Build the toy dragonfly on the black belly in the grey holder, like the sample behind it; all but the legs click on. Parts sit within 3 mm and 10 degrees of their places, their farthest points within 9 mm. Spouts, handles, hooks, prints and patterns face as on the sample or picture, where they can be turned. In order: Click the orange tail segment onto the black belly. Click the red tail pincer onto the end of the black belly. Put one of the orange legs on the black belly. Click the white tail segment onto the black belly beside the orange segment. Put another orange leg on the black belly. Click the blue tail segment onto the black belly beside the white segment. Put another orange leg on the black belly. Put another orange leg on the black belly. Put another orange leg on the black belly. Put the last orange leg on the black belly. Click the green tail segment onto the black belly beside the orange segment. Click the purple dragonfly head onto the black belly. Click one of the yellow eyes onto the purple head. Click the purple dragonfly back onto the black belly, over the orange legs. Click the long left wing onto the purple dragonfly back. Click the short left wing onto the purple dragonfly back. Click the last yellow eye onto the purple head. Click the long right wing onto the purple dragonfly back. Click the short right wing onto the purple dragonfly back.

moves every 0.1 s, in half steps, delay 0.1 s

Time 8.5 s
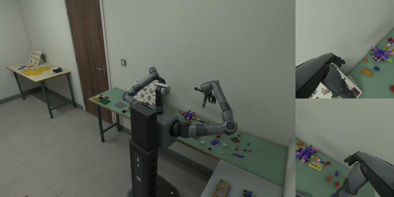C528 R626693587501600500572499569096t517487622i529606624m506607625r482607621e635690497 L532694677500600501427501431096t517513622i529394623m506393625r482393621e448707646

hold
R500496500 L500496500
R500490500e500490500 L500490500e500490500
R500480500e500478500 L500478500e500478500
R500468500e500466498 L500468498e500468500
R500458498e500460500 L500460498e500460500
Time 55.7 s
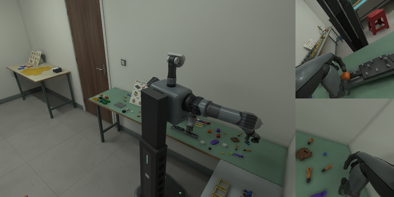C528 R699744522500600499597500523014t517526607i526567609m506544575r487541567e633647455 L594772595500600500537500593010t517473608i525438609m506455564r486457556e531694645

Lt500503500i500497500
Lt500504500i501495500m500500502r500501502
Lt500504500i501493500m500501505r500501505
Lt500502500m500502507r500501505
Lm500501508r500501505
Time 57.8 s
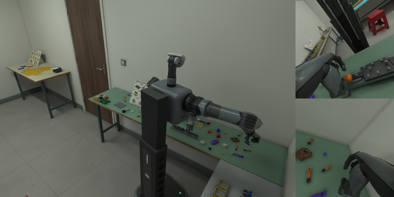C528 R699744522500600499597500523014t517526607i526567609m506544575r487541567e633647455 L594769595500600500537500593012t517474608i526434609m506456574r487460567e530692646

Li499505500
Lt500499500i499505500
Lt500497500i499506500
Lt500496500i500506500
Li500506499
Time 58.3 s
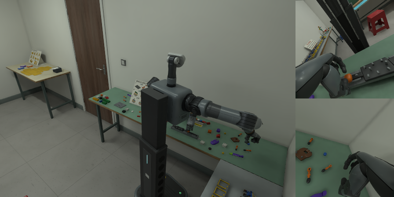C528 R699744522500600499597500523014t517526607i526567609m506544575r487541567e633647455 L594769595500600500537500593006t517471608i525441609m506456574r487460567e530692646

Lt500497499i500506499
Lt500496499i500505499
Li500504500
Lt500496500
Lt500496500
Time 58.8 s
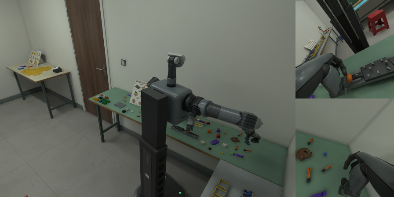C528 R699744522500600499597500523014t517526607i526567609m506544575r487541567e633647455 L594769595500600500537500593000t517466607i524449609m506456574r487460567e530692646

Lt500495500
Lt500495500
Lt500495500
Lt500500499
Lt501498499i500503499m500500499r500500499
L500500498i500503498m500500497r500500497
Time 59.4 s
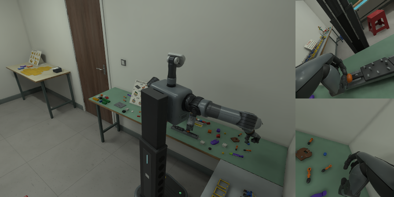C528 R699744522500600499597500523014t517526607i526567609m506544575r487541567e633647455 L594769595500600500537500593000t517461608i524449609m506456574r487460567e530692646

Lt501496499i500504498
Lt500498499i500502499m500500497r500500497
L500502500i500502499m500500497r500500498
Lr500499498
L500504500
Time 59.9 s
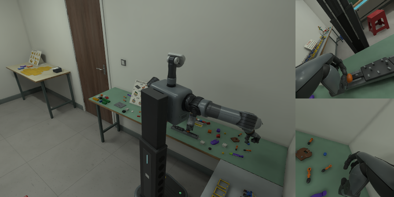C528 R699744522500600499597500523014t517526607i526567609m506544575r487541567e633647455 L594769594500600500537500593000t517461607i524450609m506456570r487459562e530693646

L500508500
L500514500r500500499
L500514500
L498514498
L498520498t501495498i500505497
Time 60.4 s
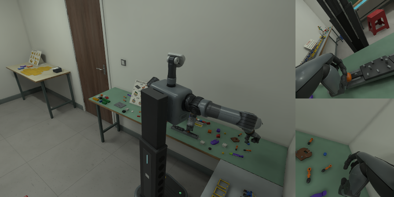C528 R699744522500600499597500523014t517526607i526567609m506544575r487541567e633647455 L594771594500600500537500593000t517461607i524450608m506456569r487459561e531693645

L498524500t502491497i500507496m500500498r500500499
L498528500i500507496m500500497r500499498
L498530502r500499497
L498528502m500500497
Lr500499498
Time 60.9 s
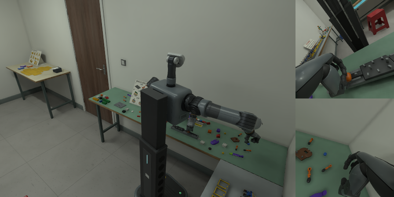C528 R698744521500600500597500523014t517526607i526567609m506544575r487541567e633647455 L594771594501600500537499593000t517460605i524451606m506456566r487458559e531694645

Lm500499498r500499498
hold
L498530502m500499499
L498532502
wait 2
L498508502t502494500i500505499r500500501
L496482504t501502502i500496502m500501504r500502504
L496444508500496500500t500511502i501485502m500502508r500501505
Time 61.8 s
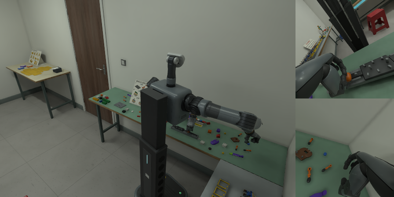C528 R698744521500600499597500523014t517526607i526567609m506544575r487541567e633647455 L594771594501600500537499593000t517460605i524451607m506455564r486457557e531694645

L494414520500488500500t500515502i502482501m500500507r500503507
L491414550500470500500t500513502m500500506r500502507
R498498502 L487430584498452500500t500507500m500499505r500501505e425450543
L487458608498440500500
L487484614498434500500m500500502
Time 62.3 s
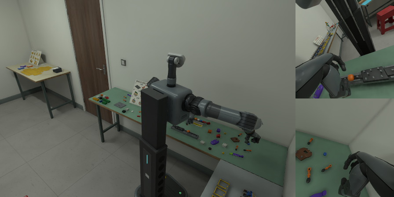C528 R699744521500600500597500523014t517526607i526567609m506544575r487541567e633647455 L592753604501600500517499599013t517474608i526433609m506456573r487460566e520685654

L487498604498438500500
R498500496 L491500588498448500500
L493500570500460502500
R500502498 L495500552500470502500
L498502528500484500500
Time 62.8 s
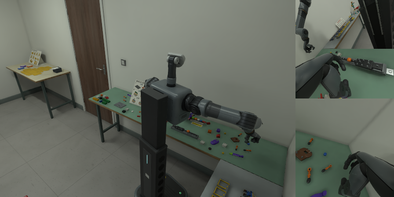C528 R698744522500600499597500523014t517526607i526567609m506544575r487541567e633646455 L589751630500600500467501594014t517475607i526432609m506456575r487460566e501677657

L500502510
hold
hold
B500500501
B500500511
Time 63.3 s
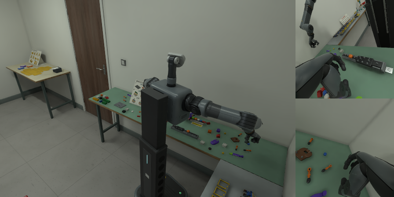C528 R699744522500600499597500523014t517526607i526567609m506544575r487541567e633646455 L589751634500600500460501592014t517475607i526432609m506456575r487460566e499677657

B500500528
R500500504 L498502502 B500500547
L496502504 B500500559
R498498506 B500500561
B500500555
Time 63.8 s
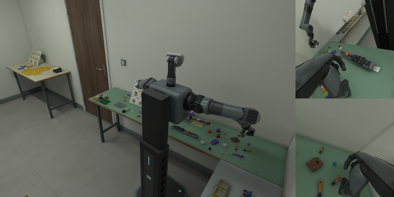C528 R699744546500600500593500537014t517526607i526567609m506544575r487541567e642647467 L574751642500600500448500585014t517475607i526432609m506456575r487460566e485676653

B500500542
L502498496 B500500523
R502500494
hold
R502502496 L502500498
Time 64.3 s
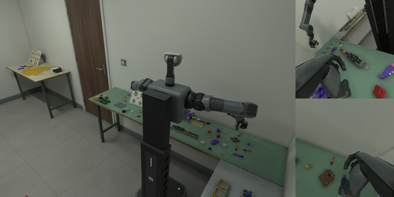C528 R697744563500600499589500546014t517526607i526567609m506544575r487541567e650647482 L563751645501600500439501579014t517475607i526432609m506456575r487460566e470676646

hold
hold
hold
L476500506500504500500
L450500515500508500500
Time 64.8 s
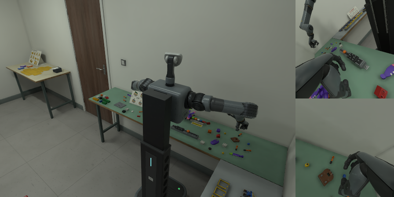C528 R697744563500600499589500546014t517526607i526567609m506544575r487541567e649647482 L561751646500600500440500580014t517475607i526432609m506456575r487460566e469676646

L424500523500510500500
L404500529498512500500
L388500533498516500500
L380502535500518500500
L376502538500518500500
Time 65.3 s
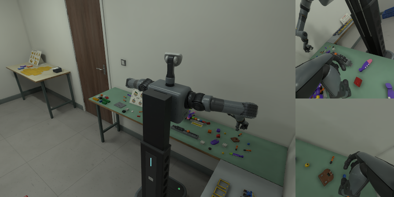C528 R697744563500600499589500546014t517526607i526567609m506544575r487541567e650647482 L538750653501600500450500586014t517475607i526432609m506456575r487460566e459668643

L376502538498518500500e464450482
L376502538498518500500e470448484
L378502536500518502500
L378502536500518502500
L376502538500518500500
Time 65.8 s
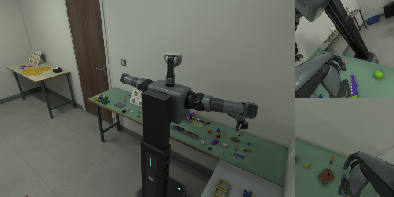C528 R697744563500600499589500546014t517526607i526567609m506544575r487541567e649647482 L505750662500600500465500594014t517475607i526432609m506456575r487460566e448655638

L376508538498518500500
L380518537500518500500
L394544533500516500500
R500500500 L412570527500512502500
L442584517500510502500
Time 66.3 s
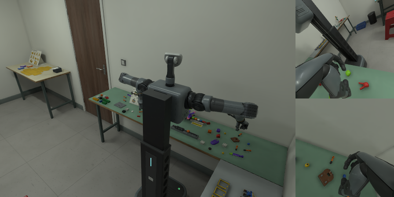C528 R697744563500600499589500546014t517526607i526567609m506544575r487541567e649647482 L474756672501600500480500598014t517475607i526432609m506456575r487460566e445653635

L468586510
L490574504
L500558502
L502536500
L502518500
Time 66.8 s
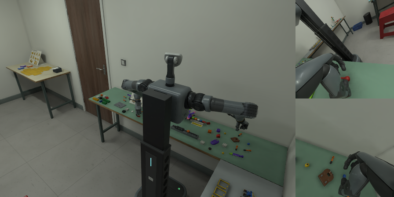C528 R697744563500600499589500546014t517526607i526567609m506544575r487541567e649647482 L467775673500600499483501599014t517475607i526432609m506456575r487460566e450670636

hold
hold
hold
hold
L500474500e494474504
L500454498
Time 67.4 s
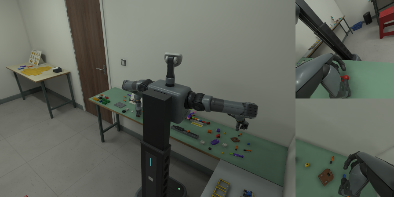C528 R697744563500600499589500546014t517526607i526567609m506544575r487541567e649647482 L467776673500600500483500599014t517475607i526432609m506456575r487460566e451671636

L508464498
L516494494
L514520498
L506538500
L502534502
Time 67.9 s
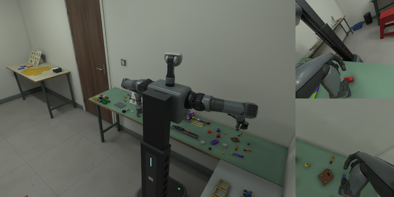C528 R697744563500600499589500546014t517526607i526567609m506544575r487541567e650647482 L469773673500600500483500599014t517475607i526432609m506456575r487460566e450667636

L500518500
hold
hold
hold
hold
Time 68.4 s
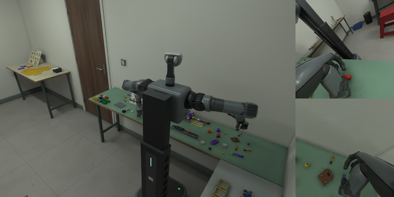C528 R697744563500600499589500546014t517526607i526567609m506544575r487541567e650647482 L469776673500600500483500599014t517475607i526432609m506456575r487460566e451671636

L500512498500498498500
L502520496500496498500
L502518496500496500500
L500510500
L500508500
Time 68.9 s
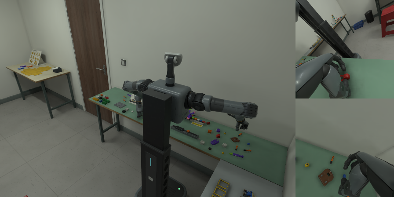C528 R697744563500600499589500546014t517526607i526567609m506544575r487541567e650647482 L469780673500600500481500598014t517475607i526432609m506456575r487460566e452673636

L500508500
L500510500
L502512498t500500501
Li500500501
L500512498
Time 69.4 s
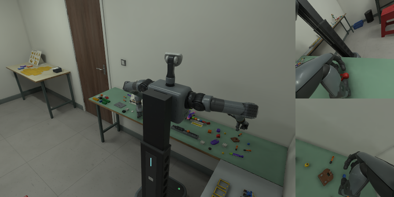C528 R697744562500600500589500546014t517526607i526567609m506544575r487541567e650647482 L469781673500600501481499598014t517475606i526432608m506456575r487460566e453674636

Lt500501502
hold
L500510498t500499502i500502501
L500502498t500496501i500504501
L500494498
Lt500496500i500505500
L500496500i500505500
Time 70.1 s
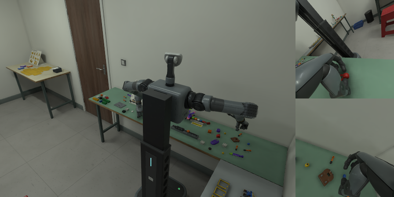C528 R697744563500600499589500546014t517526607i526567609m506544575r487541567e650647482 L469780673500600500481500598009t517472608i526436609m506456575r487460566e452674636

Lt500498500i500505500
Li500505500
Lt500498500i500505500
Lt500497500i500505500
Lt500500499i500502499
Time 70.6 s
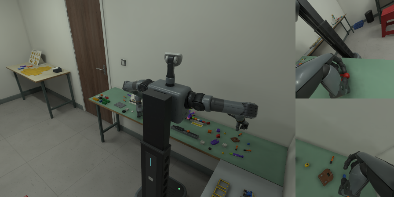C528 R697744563500600499589500546014t517526607i526567609m506544575r487541567e650646482 L470780673500600500481500598003t517469608i525442610m506456575r487460566e452673636

Lt501496498i500504497m500500498r500500498
Lt501493496i499507494m500500497r500500497
Lt501491496i499508495
L500496500t501490496i499509495m500500497r500500497
L500474500m500500497r500500497
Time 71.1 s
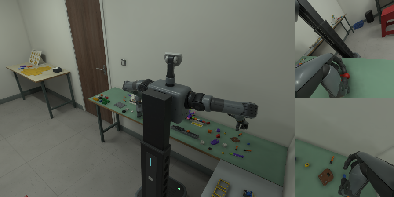C528 R697744563500600499589500546014t517526607i526567609m506544575r487541567e650647482 L470780673500600500481500598003t517469607i525443609m506456572r487460564e452673636

L500446498m500500497
L508418492m500500497r500500497
L524402482500502500500
L552408465500506500500m500500497r500499497e484416500
L577426447498510500500
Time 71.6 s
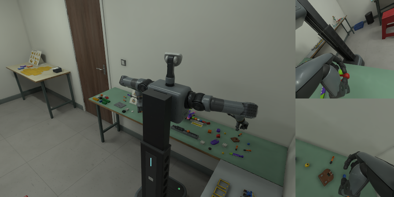C528 R697744563500600499589500546014t517526607i526567609m506544575r487541567e650647482 L473761670500600501482499598003t517469608i525443609m506456568r487460560e446660635

L597452435498512500500m500500497r500499498
L607478429498514500500
L611494427500514500500
L613496429500514498500m500499498r500499499
L611498429500514498500
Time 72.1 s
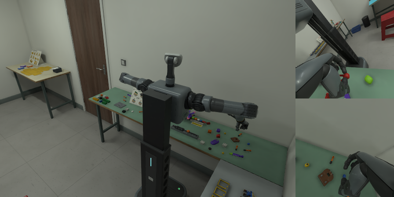C528 R697744563500600499589500546014t517526607i526567609m506544575r487541567e649647482 L501753652500600500494500600003t517469608i525443609m506456565r487459557e446653636

L611498429500512500500
L613498429500512500500
L613496429502514498500
L611496427502514498500e570568521
L611498427500514500500e582566521
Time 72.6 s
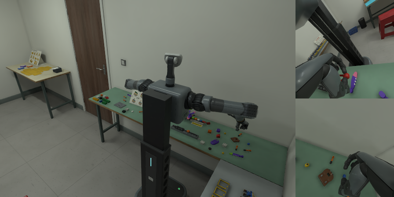C528 R697744563500600499589500546014t517526607i526567609m506544575r487541567e649647482 L532753633500600500506500600004t517469608i525443609m506455563r486458557e456670641

L611498429500514500500
L613498427502514498500
L611496429502512498500
L611498427500512498500
L611498427500514500500
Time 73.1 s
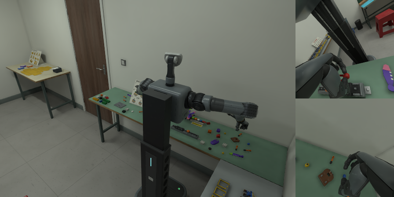C528 R697744563500600499589500546014t517526607i526567609m506544575r487541567e650647482 L562753613500600500518500598004t517469608i525443609m506455563r486458557e483688645

L611498427500514498500
L611498427502514498500
L611498425500512498500
L609504427500512498500
L603516431500512498500
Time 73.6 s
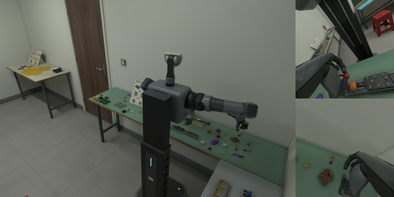C528 R697744563500600499589500546014t517526607i526567609m506544575r487541567e650647482 L593753593500600500530500595004t517469608i525443609m506455563r486458557e517695638

L585536443500510498500
L565552457500508498500
L538556476
L516552490
L502536500
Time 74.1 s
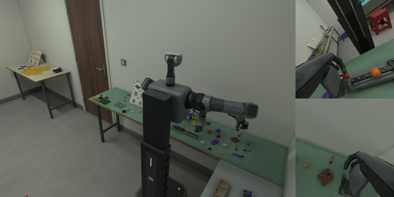C528 R697744563500600499589500546014t517526607i526567609m506544575r487541567e650647482 L610764581499600500537500593004t517469608i525443609m506455563r486458557e541695622

L500518502
hold
hold
hold
L496508506500496500500
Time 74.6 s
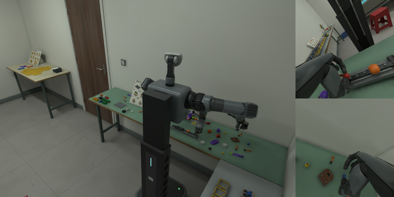C528 R697744563500600499589500546014t517526607i526567609m506544575r487541567e650647482 L611768582500600500537500593004t517469608i525443609m506455563r486458557e542696620

L494516508500494500500
L496518504
L500512498
L502508494t502489495
L502506494
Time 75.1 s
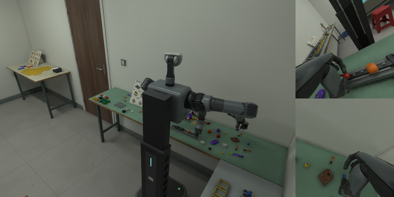C528 R697744563500600499589500546014t517526607i526567609m506544575r487541567e650647482 L610771582500600500535500594004t517469608i525443609m506455563r486458557e541697620

L500506498
L500506502
L500504502
L500504502
hold
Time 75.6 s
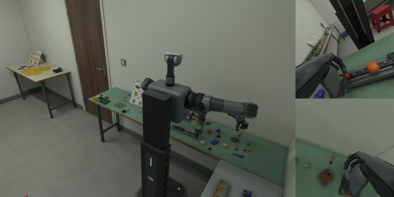C528 R697744563500600499589500546014t517526607i526567609m506544575r487541567e650647482 L610773582500600500535500594004t517469608i525443609m506455563r486458557e541697619

hold
hold
Lt501495498i499505498
Lt500501500i500501500
Li500499500
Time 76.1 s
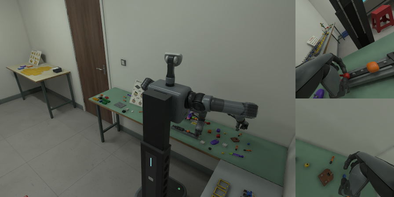C528 R697744563500600499589500546014t517526607i526567609m506544575r487541567e650647482 L610773582500600500535500594004t517469608i525443609m506455563r486458557e541697618

Lt500502500i500498500
Lt500503500i500497500
Lt500504500i500497500
Lt500504500i501493500m500501504r500501504
Lt500501500m500502507r500502506
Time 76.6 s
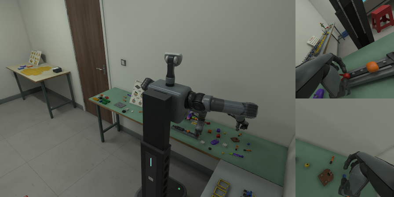C528 R697744563500600499589500546014t517526607i526567609m506544575r487541567e650647482 L610773582500600500535500594009t517473607i525440610m506455563r486458557e541697619

Lm500501508r500502508
Lm500500507
Lm500499505r500500504
L500498500
L500490500i500500499m500500502
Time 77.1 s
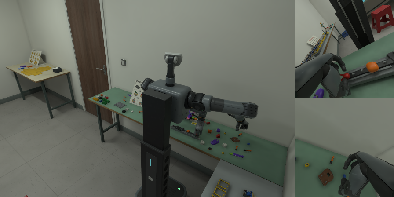C528 R697744563500600499589500546014t517526607i526567609m506544575r487541567e650647482 L610773582500600500535500594011t517473607i526434610m506456574r487460565e541697619

L498480500r500500501
L498480500
hold
hold
hold
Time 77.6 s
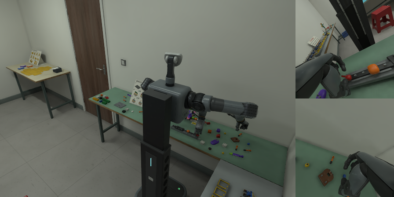C528 R697744563500600499589500546014t517526607i526567609m506544575r487541567e650647482 L610770582500600500535500594011t517473607i526434609m506456575r487460567e541697620

Lt500495500i499505500
L498500500
hold
L498500502i499505500
L498500502
L498502502t500499500i499505500
